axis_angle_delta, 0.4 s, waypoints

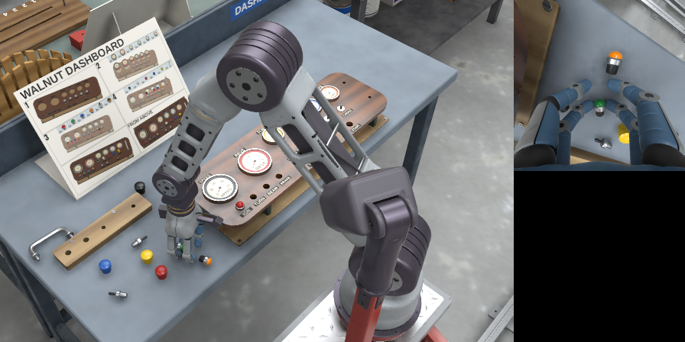R 681 151 17, -1 0 -100, -49 87 0, 22, tips 19 -19 147, 18 19 147, -18 17 148, -18 -17 148. Base. Camera 0 626 1184, 46 -48 -74, -72 -69 0

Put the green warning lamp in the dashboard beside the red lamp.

position: -0.1 -0.1 1.2; rotation: -0.20 0.69 -0.70 1.5; gripper: 2.0; thumb: 0.0 0.0 0.0; index: 0.0 -0.1 0.0; middle: 0.0 -1.6 -0.5; ring: 0.0 1.6 -0.5
base: 0.0 0.0 0.0
